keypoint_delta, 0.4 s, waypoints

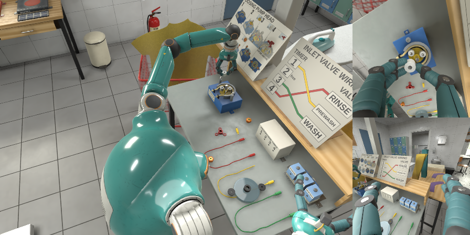R 390 623 258, 66 7 74, 75 -4 -66, 126, tips 0 -75 146, 12 74 147, -12 74 147. L 255 846 1040, -1 100 0, 99 1 -13, 16, tips 0 17 146, 12 -17 147, -12 -16 146. Base. Camera 1050, -1 76 65, 100 1 0

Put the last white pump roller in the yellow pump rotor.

R500500501 L516547460485499503515499495t500497499i500504499m500502499
